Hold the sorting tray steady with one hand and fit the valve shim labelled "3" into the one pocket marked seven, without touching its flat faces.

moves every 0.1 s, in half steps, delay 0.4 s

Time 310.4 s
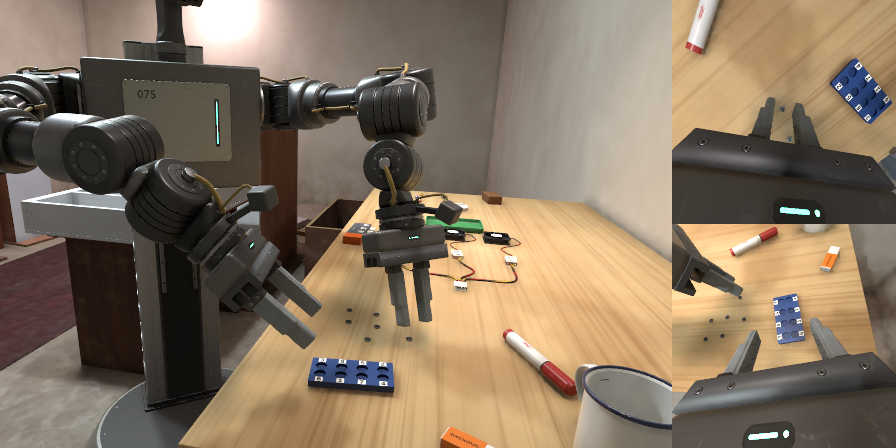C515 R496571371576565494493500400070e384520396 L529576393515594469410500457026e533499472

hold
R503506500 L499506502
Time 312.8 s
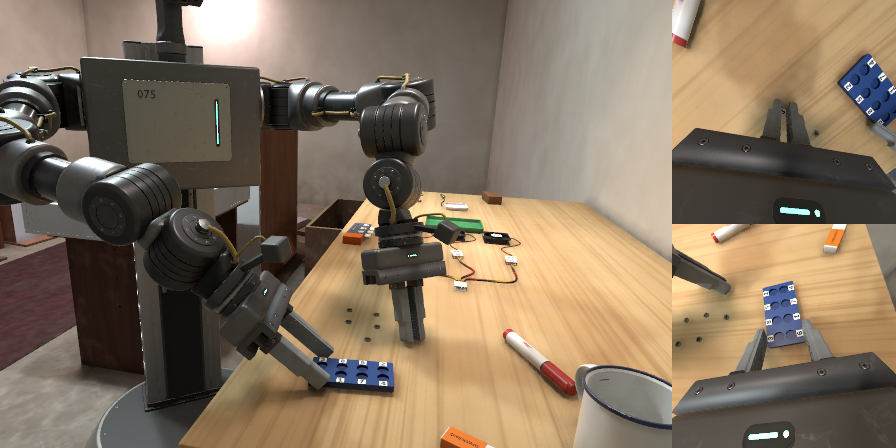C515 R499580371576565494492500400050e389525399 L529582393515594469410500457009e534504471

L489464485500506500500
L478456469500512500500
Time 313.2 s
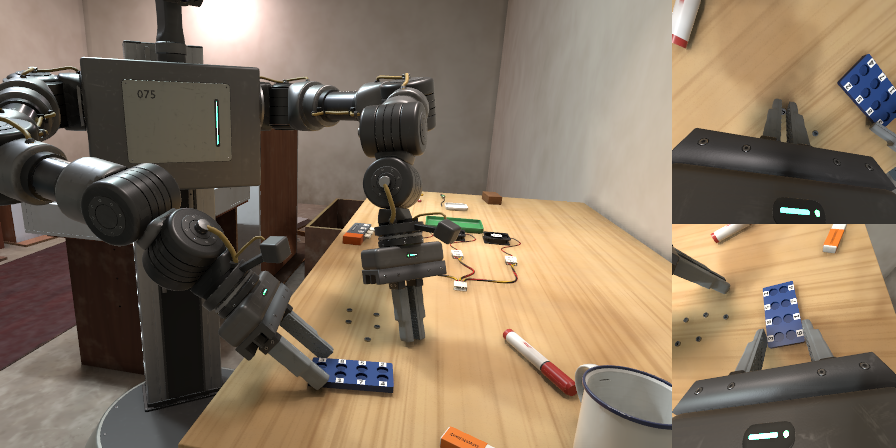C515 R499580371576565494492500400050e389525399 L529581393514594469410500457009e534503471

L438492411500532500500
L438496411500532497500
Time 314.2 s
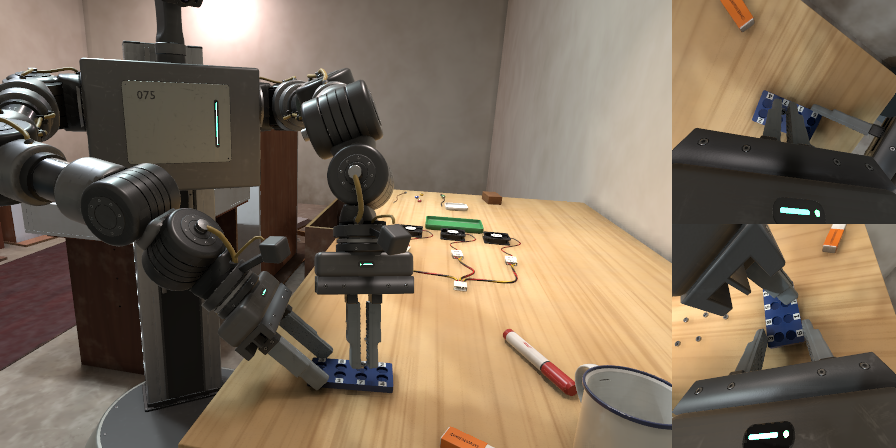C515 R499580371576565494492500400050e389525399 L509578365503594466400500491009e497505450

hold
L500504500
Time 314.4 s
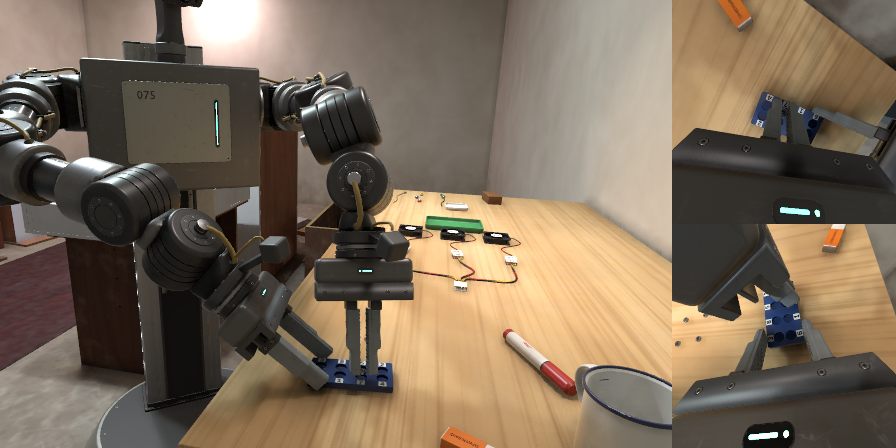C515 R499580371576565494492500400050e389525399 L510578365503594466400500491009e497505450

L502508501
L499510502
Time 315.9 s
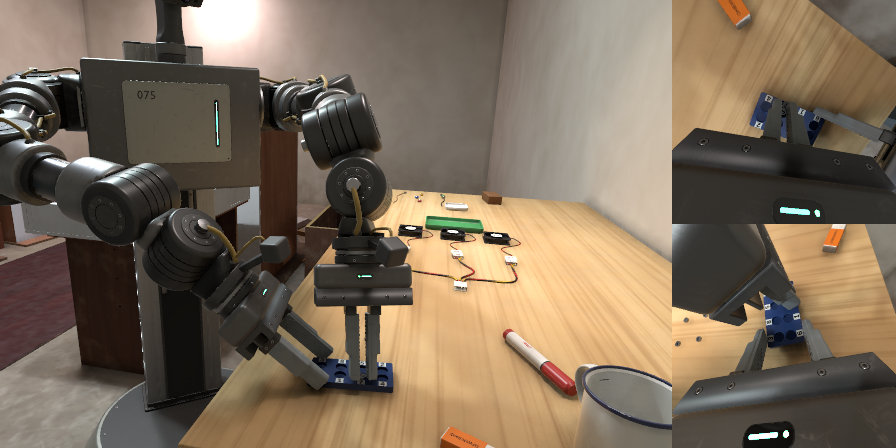C515 R499580371576565494492500400050e389525399 L509580366504594465400500491009e498506450

hold
hold
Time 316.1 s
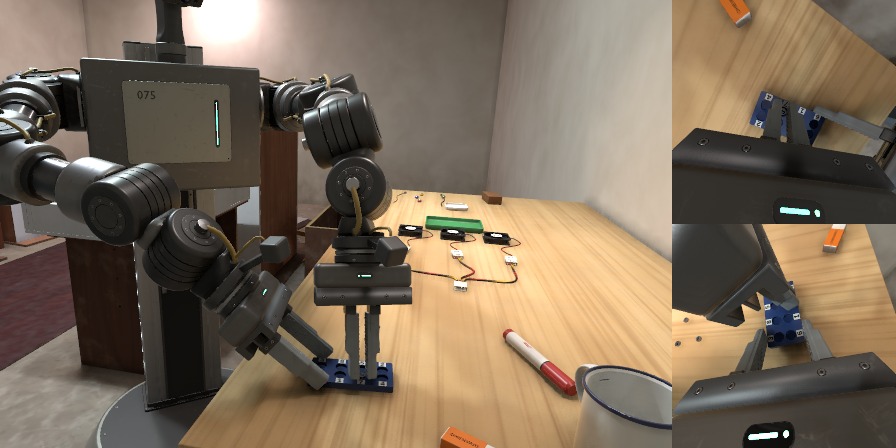C515 R499580371576565494492500400050e389525399 L510580366504594465400500491009e499506451

hold
L500498500
L500490500
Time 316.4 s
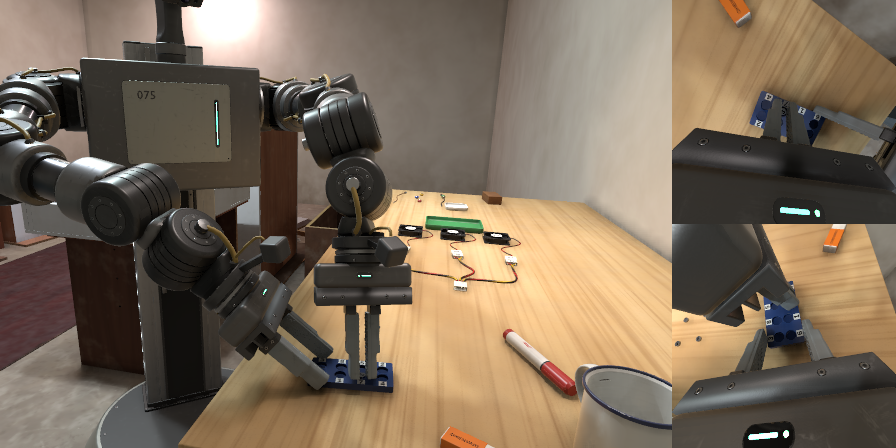C515 R499580371576565494492500400050e389525399 L510580366504594465400500491015e499506451

L500476503
L506454512
L513436524
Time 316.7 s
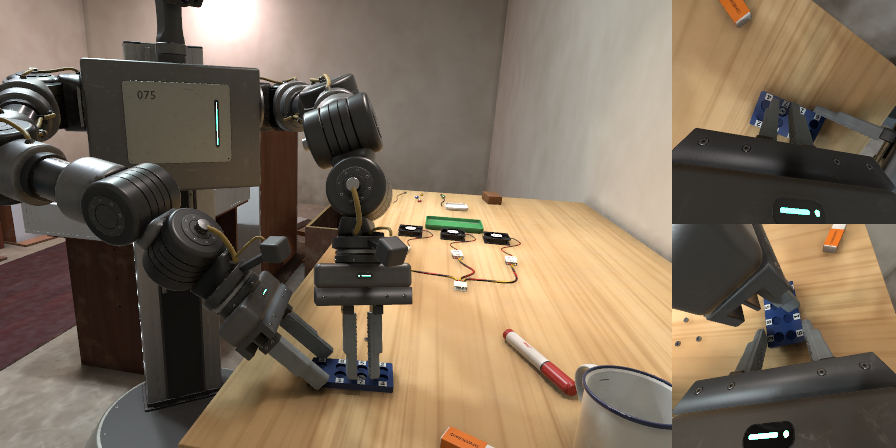C515 R499580371576565494492500400050e389525399 L510580366504594465400500491015e499506451

L517426532
L518428533
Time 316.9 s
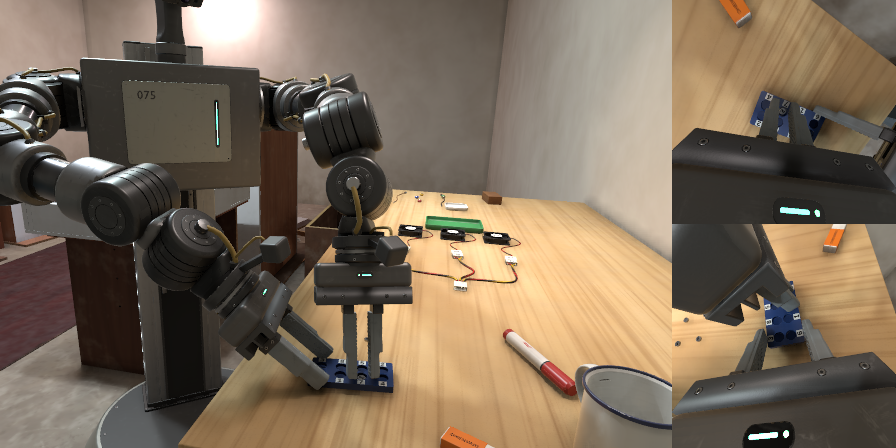C515 R499580371576565494492500400050e389525399 L509579366503594466400500491015e499505451

L516446526e535456523
L507466517
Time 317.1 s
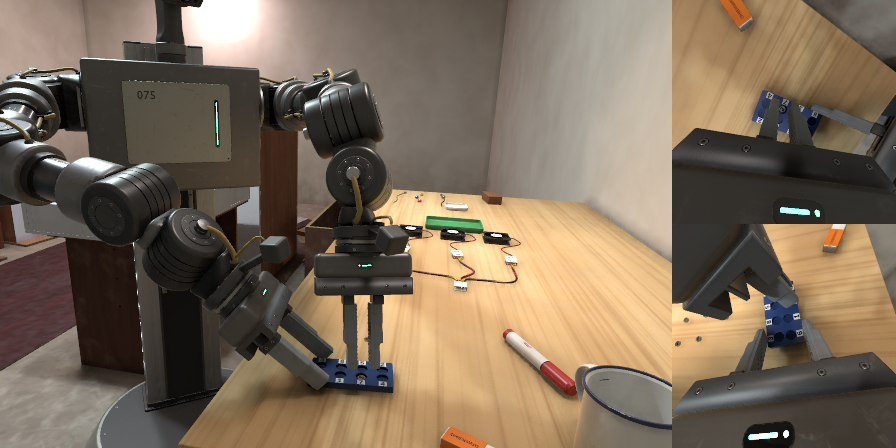C515 R499580371576564494492500400050e389525399 L510574367504594465400501491015e505500453

L503484510502500501500
hold
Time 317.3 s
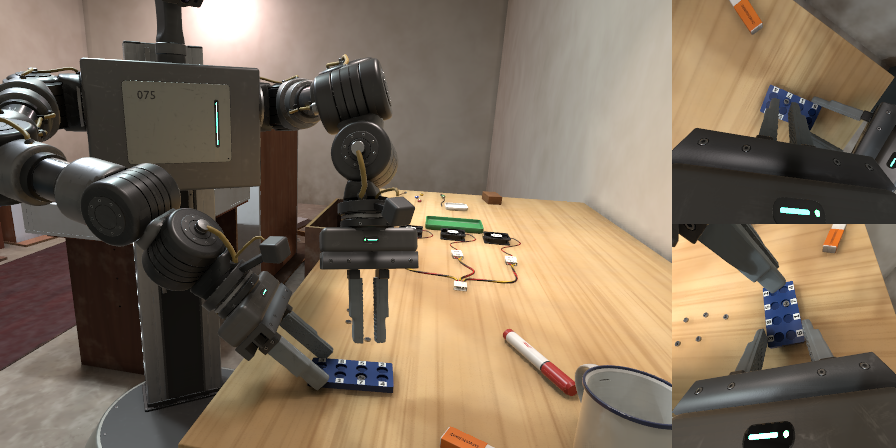C515 R499580371576565494492500400050e389525399 L512566370504594465400501491015e510495456

hold
hold
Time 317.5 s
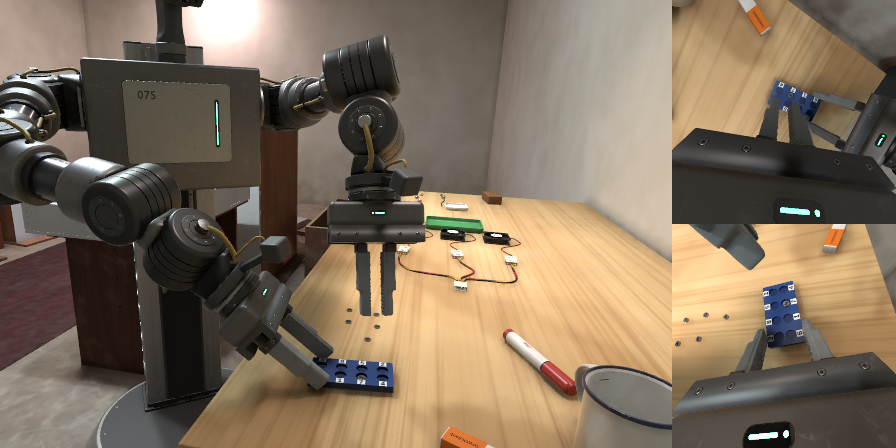C515 R499580371576565494492500400050e389525399 L514561373504594465400501491015e513491458

R500500500500500500520
hold
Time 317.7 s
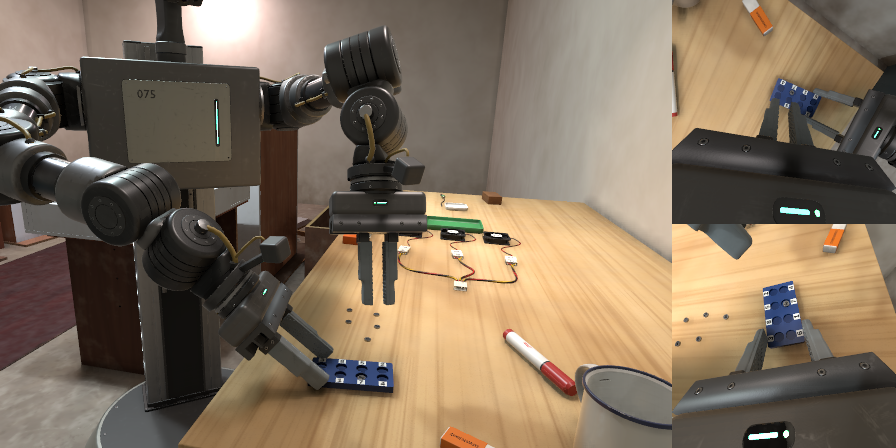C515 R499580371576565494492500400050e389525399 L514560374503594465400500491015e513491458

hold
hold
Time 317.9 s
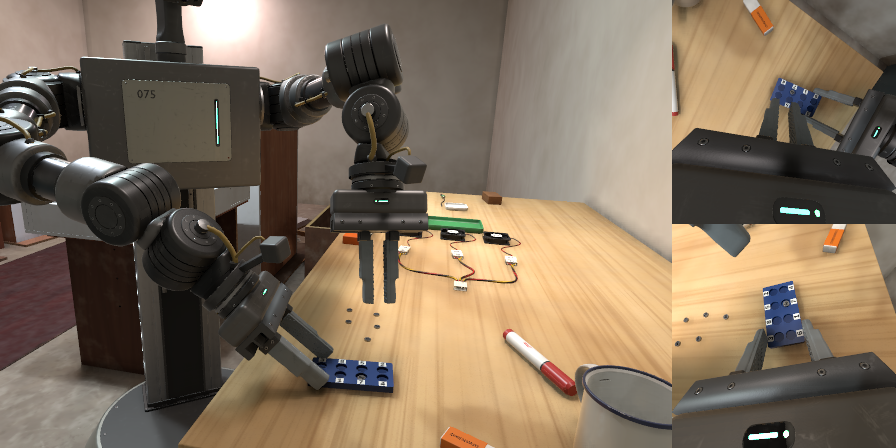C515 R499580371576565494492500400050e389525399 L514560374503594466400500491015e513491458

R497496500
R494488501
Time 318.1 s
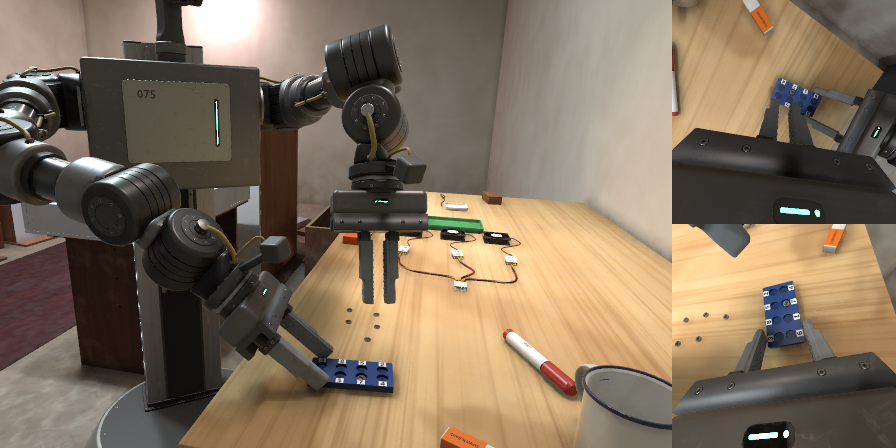C515 R499580371576565494492500400066e389525399 L514560374503594466400500491015e513491458

R487476501
R479464502
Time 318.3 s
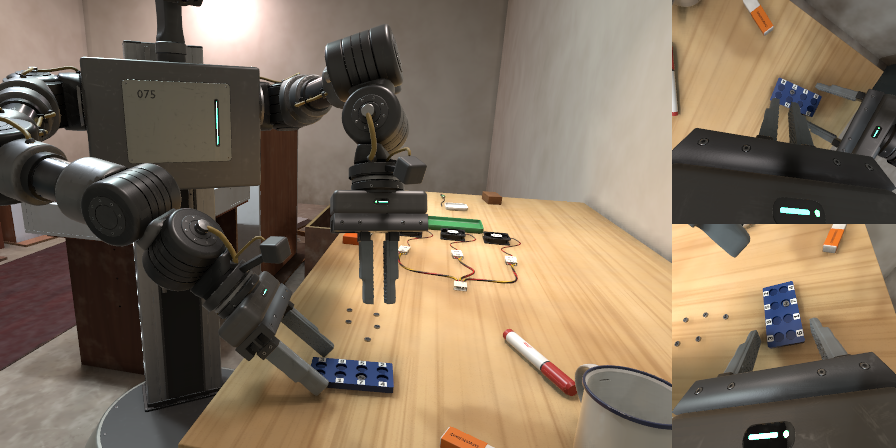C515 R499580371576565494492500400070e389525399 L514560374503594466400500491015e513491458

R465452504
R452442502
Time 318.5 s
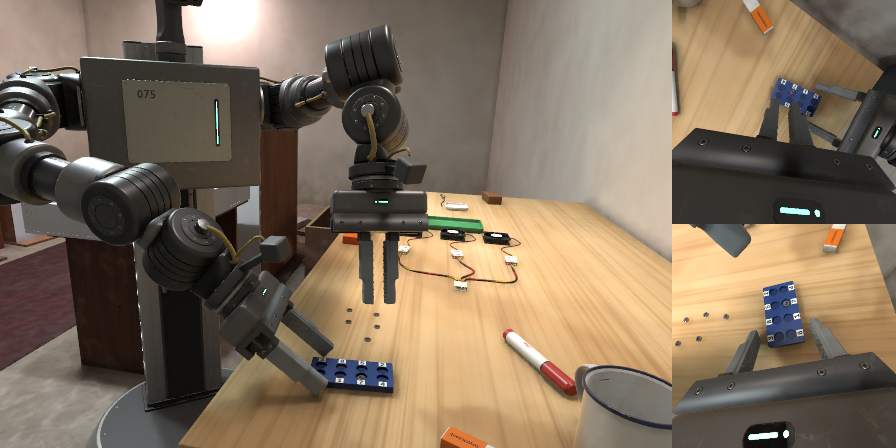C515 R498580371576565494492500400070e388524399 L514560374503594466400500491015e513491458

R448440504500500500500
R453448503
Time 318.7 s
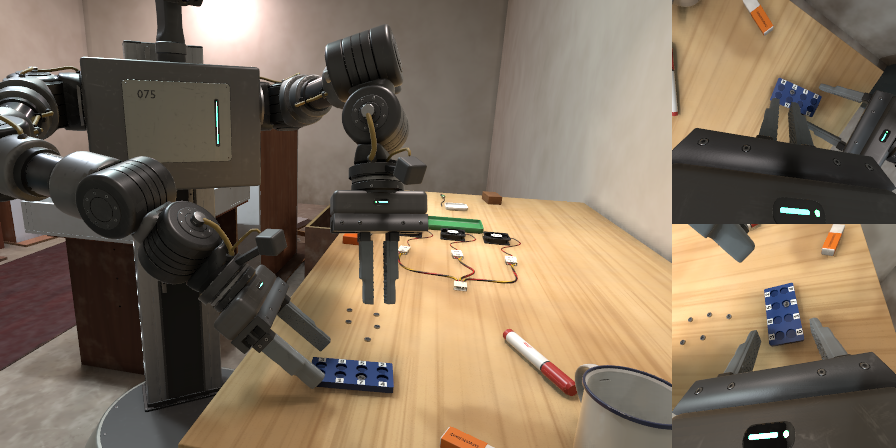C515 R497576371576565494492500400070e386523397 L514560374503594466400500491015e513491458

R465460504
R476474503
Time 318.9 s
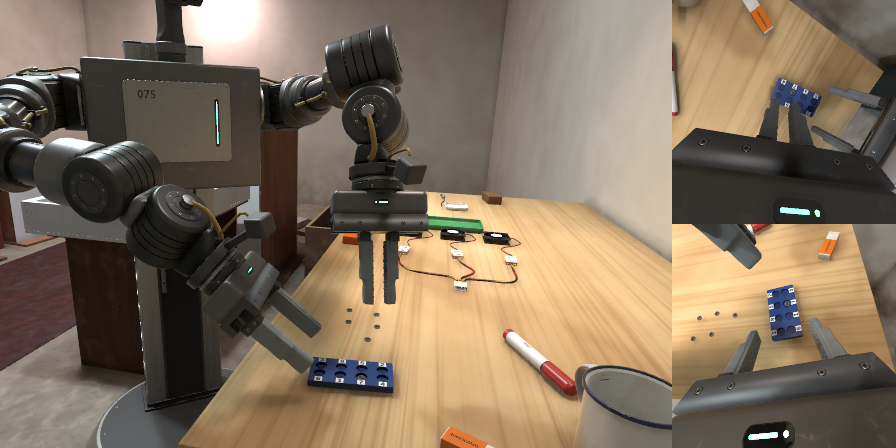C515 R492571371576564494492500400070e380520395 L514560374503594466400500491015e513491458

R487484501
hold
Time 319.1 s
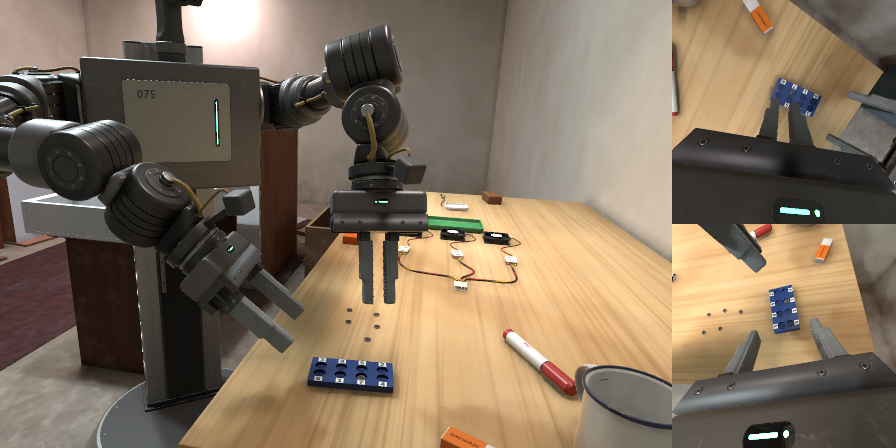C515 R487565372576564494492500400070e374517393 L514560374503594466400500491015e513491458

hold
hold
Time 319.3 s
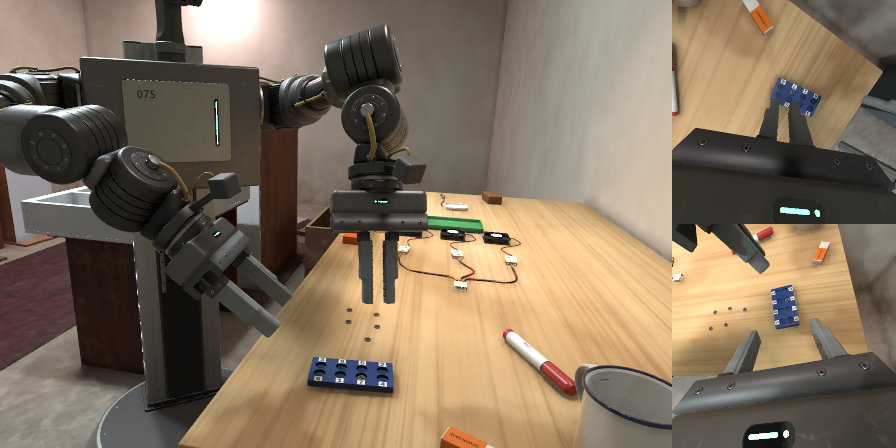C515 R484562372576564494492500400070e371515392 L514560374503594466400500491015e513491458

hold
hold
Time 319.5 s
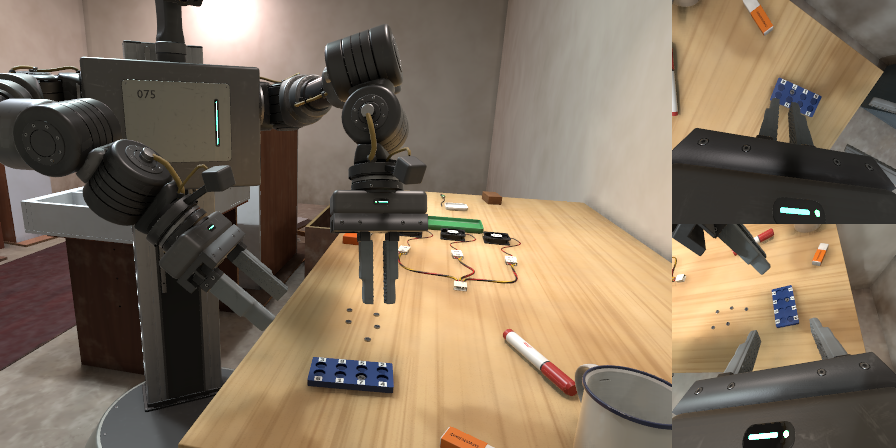C515 R484561372576564494492500400070e371515392 L514560374503594466400500491015e513491458

hold
hold
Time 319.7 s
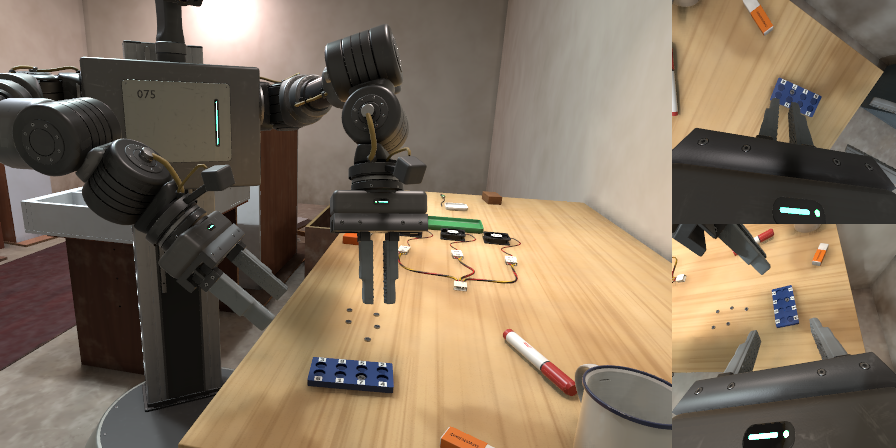C515 R484562372576565494492500400070e371515392 L514560374503594466400500491015e513491458

hold
hold
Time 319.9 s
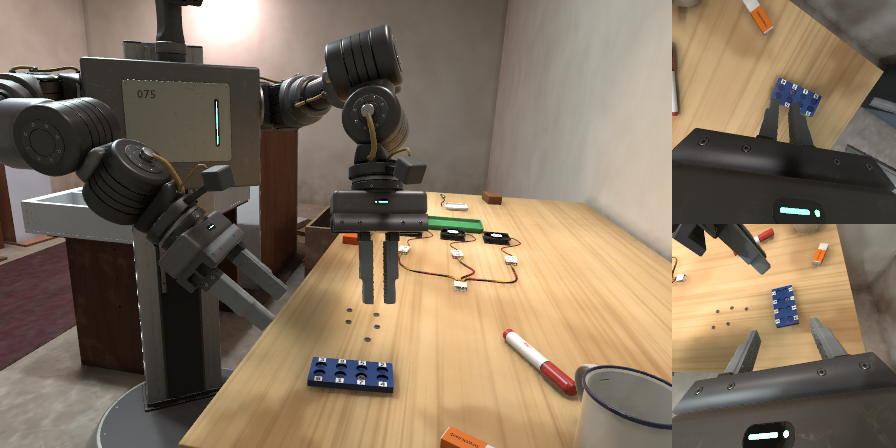C515 R484562372576565494492500400070e371515392 L514560374503594466400500491015e513491458

hold
hold
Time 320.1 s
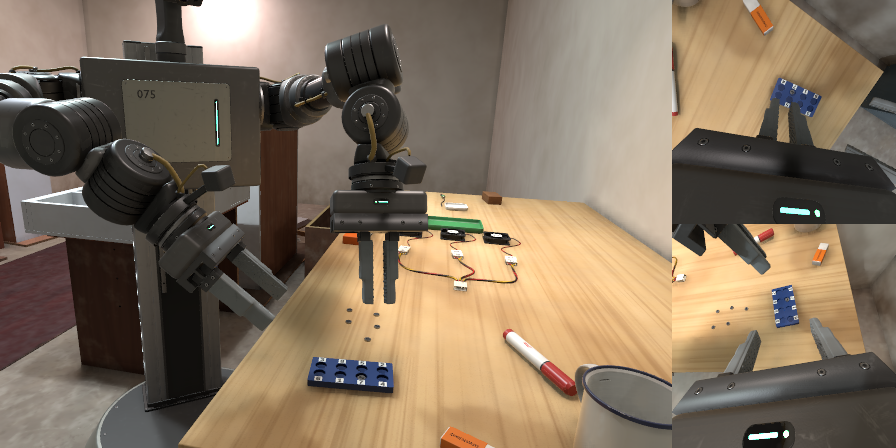C515 R484562372576565494492500400070e371515392 L514560374503594466400500491015e513491458

hold
hold
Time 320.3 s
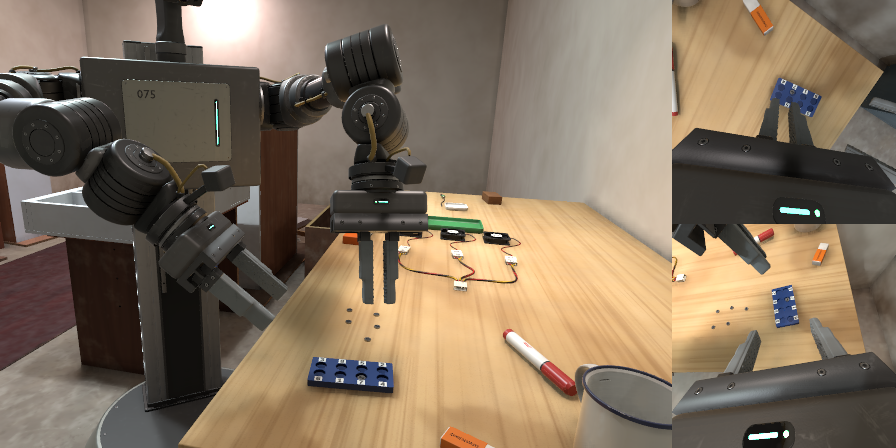C515 R484562372576565494492500400070e371515392 L514560374503594466400500491015e513491458

done
